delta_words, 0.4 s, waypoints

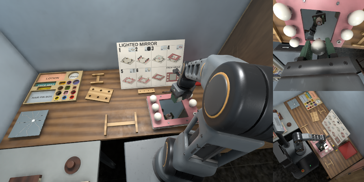R 215 527 356, -2 100 0, 93 2 37, 40. Base. Head -7 53. Camera 1454, 0 80 60, 100 0 0

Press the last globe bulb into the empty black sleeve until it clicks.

R right 101 down 30 near 35 ccw 1 tipright 1 close 7 B500500500
